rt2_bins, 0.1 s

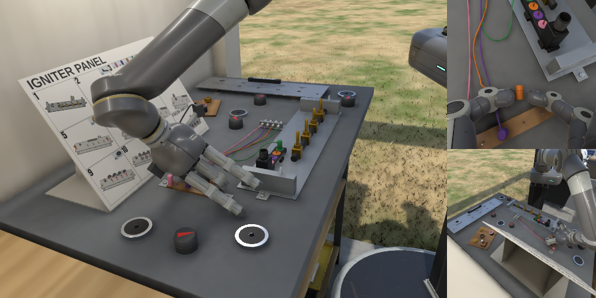R 621 132 9, -49 -33 -80, -65 76 8, 18, tips 0 -22 157, 30 125 157, 0 19 160, -30 125 156. Base. Camera 538 795 428, 8 -89 -46, -100 -5 -8

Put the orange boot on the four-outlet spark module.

0 128 128 128 128 128 128 241 128 128 128 128 128 128 128 128 128 128 128 128 128 128 128
